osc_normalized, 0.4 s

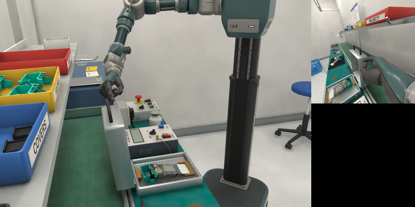R 626 -256 228, 18 74 -65, 98 -7 20, 0, tips 33 78 94, 29 110 121, 5 40 64, -10 37 59, -22 37 54. Camera 1341 334 568, -79 -50 -36, -52 85 -3

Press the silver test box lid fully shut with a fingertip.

[0.138, -0.108, -0.101, 0.181, -0.041, 0.003, 1.00, 0.000, 0.000, 0.000, 0.000, 0.000, 0.000, 0.000, 0.000, 0.000, 0.000, 0.000, 0.000, 0.000, 0.000, 0.000]
